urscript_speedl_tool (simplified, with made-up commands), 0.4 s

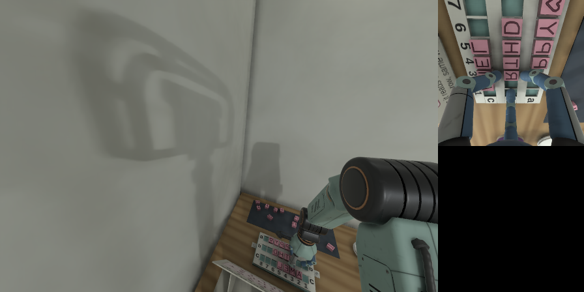R 330 708 346, 0 100 1, 82 -1 57, 36, tips 0 -27 146, 23 14 147, -21 12 145. Base. Camera 742, 0 44 90, 100 0 0

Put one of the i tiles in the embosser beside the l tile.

speedl(in_tool([-0.003, 0.010, -0.046, 0.00, 0.00, -0.07]), a=5)
rq_move(186)
set_thumb([0.000, 0.000, 0.000])
set_index([0.000, 0.000, 0.000])
set_middle([-0.005, 0.005, 0.003])
set_base([0.000, 0.000, 0.000])
